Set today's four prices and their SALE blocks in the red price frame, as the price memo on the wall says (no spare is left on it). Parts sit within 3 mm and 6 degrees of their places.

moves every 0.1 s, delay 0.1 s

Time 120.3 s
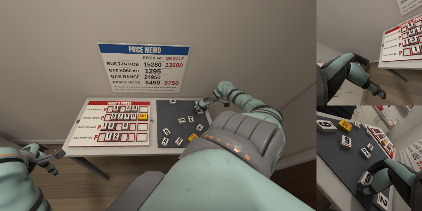C549 R575653371500600500401500485036t513516604i518564605m504564605e597583310 L416604278501600500573500431081t513510603i518411604m503410605e441620221 E453547

R500497499t501523494i499484497m500492498
R500490499t501520495i500485497
R499482499t501517497i500487498m500493499
R494477499500502500500t501514497i500490498m500495499
R486477498500505500500t501510498i500493499m500496499
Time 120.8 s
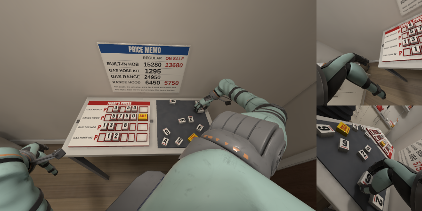C549 R574647372501600500401501487035t513516604i518563605m504564605e599579309 L416604278501600500573500431081t513510603i518411604m503410605e441620220 E453547

R474481499500510500500t501508499i500495500m500498500
R462487499500515501500t500506500i500496500
R450492499500519501500t500506500e504494497
R441495499500522501500t500505499
R438497499500523501500i500497499m500498499
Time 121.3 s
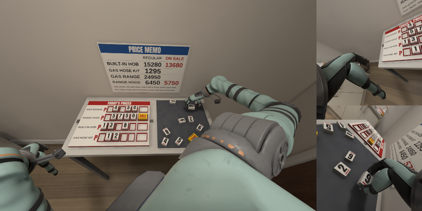C549 R551641372501600500401501516036t512515605i518563606m504564605e602574308 L416604278501600500573500431081t513510603i518411604m503410605e441620221 E453547

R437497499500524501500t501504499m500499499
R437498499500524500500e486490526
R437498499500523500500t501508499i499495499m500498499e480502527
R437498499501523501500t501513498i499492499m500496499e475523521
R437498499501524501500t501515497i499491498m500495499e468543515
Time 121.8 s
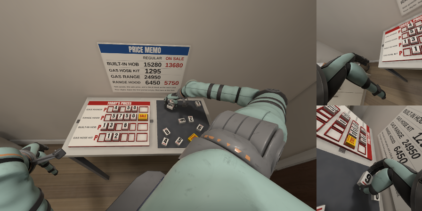C549 R517642371501600498418502557036t513515604i518563605m504564605e594575320 L416605278501600500573500431081t513510603i518411604m503410605e441620221 E453547

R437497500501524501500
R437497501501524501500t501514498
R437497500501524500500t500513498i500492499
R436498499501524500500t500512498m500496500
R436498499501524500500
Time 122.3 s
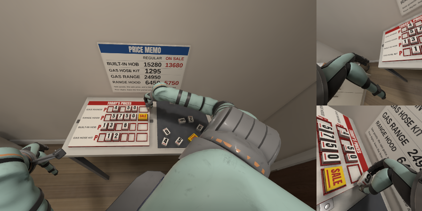C549 R483641372500600499452501588035t513515604i517563605m504564605e564600327 L416604278501600500573500431081t513510603i518411604m503410605e441620220 E453547

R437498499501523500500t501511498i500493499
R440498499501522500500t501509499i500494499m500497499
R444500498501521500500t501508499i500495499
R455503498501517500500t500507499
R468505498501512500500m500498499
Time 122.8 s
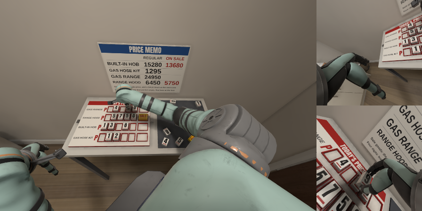C549 R452642372500600500490500599036t513515604i518563605m503564605e526608325 L417605278501600500573500431081t513510603i518411604m503410605e442620221 E453547

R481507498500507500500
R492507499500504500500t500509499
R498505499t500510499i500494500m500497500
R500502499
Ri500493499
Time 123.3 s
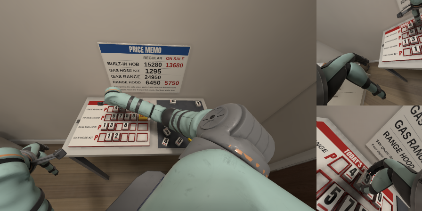C549 R447646372500600500497500600036t512515605i518563606m503564605e518608324 L417604278501600500573500431081t513510603i518411604m503410605e442620221 E453547

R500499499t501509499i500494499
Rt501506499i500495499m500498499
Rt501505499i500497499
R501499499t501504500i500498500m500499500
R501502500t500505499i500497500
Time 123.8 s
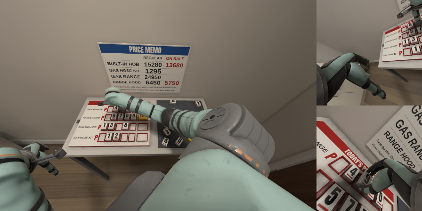C549 R447646372500600500497500600037t513514605i518563605m503564605e518608324 L417605278501600500573500431081t513510603i518411604m503410605e442620221 E453547

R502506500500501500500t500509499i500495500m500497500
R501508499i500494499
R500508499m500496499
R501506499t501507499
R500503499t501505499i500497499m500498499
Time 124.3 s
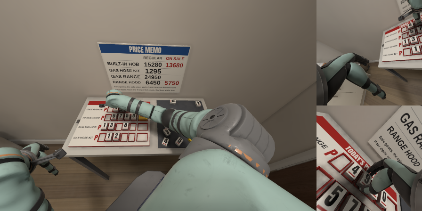C549 R447651373500600500498500600036t512515605i518563605m503564605e518608323 L417605278501600500573500431081t513510603i518411604m503410605e442620221 E453547

R500500499t500502500i500499500m500499500
Rt499500500i500501500m500501500
Rt500499500i500502500m500502500
Rt500499500i500502500m500503500
Rt500498500i500503500m500503500
Rt500495500i500505500m500505500
Rt500496500
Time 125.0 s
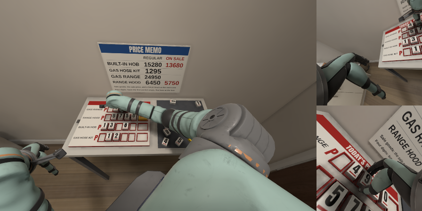C549 R447651373500600500498500600042t512512605i518566605m503567605e518608323 L417605278501600500573500431081t513510603i518411604m503410605e442620221 E453547

Rm500502500
hold
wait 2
R501497499
R501491499
R501485499
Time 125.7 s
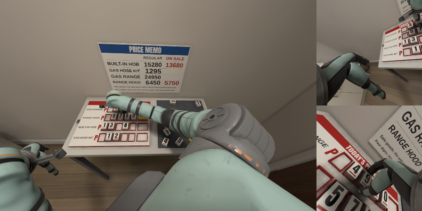C549 R447651373500600500498500600048t512509605i518570605m503570605e519608323 L417605278501600500573500431081t513510603i518411604m503410605e442620221 E453547

R506481500501498500500
R514480502500494500500
R526484505500488500500e534497512
R537489508500482500500
R549494511500476500500
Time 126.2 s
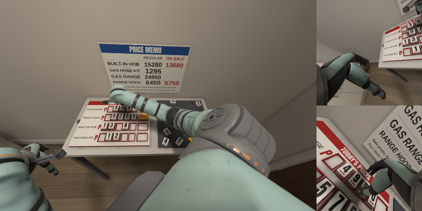C549 R456642375500600500484500599048t512509605i518570605m503570605e533607328 L417605278501600500573500431081t513510603i518411604m503410605e443620221 E453547

R557496512499472500500
R561498512499471500500
R561498513500471500500
R560498513500471500500
R560498513499470500500
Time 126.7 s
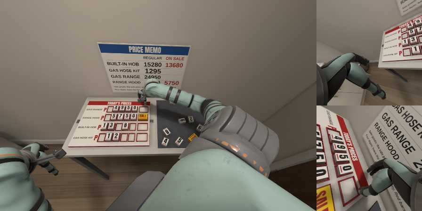C549 R486641381500600500436500577048t512509605i518570605m503570605e570592331 L416604278501600500573500431081t513510603i518411604m503410605e442620221 E453547

R561498513499470500500
R561498514500472500500e528473494
R558499514500473501500e517492490
R554501513500473501500
R543504509501478500500
